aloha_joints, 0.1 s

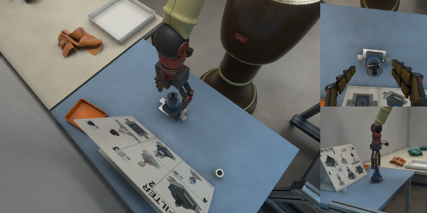R joints 0 34 28 88 0 31 -11, 620 -3 120, -1 0 -100, -18 98 0, 99. Torso joints 347. Base. Camera 847 224 717, -25 -35 -90, -72 69 -6
[0.008, 0.585, 0.485, 1.536, 0.007, 0.542, -0.197, 0.75, 0.347, 0.000, 0.000, 0.000]

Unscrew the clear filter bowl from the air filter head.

[0.010, 0.610, 0.499, 1.525, 0.013, 0.507, -0.132, 0.53, 0.347, 0.000, 0.000, 0.000]
